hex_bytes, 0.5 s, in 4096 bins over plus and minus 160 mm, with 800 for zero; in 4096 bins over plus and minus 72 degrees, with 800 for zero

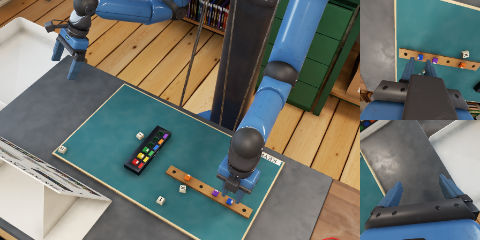R -323 920 997, -38 89 -27, -63 -3 78, 94. L 197 955 563, 0 100 0, -86 0 51, 30. Base. Camera 1015, 4 76 65, 100 -6 0

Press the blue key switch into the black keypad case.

80080080080080080000082080F8E9800800800AEF800800800
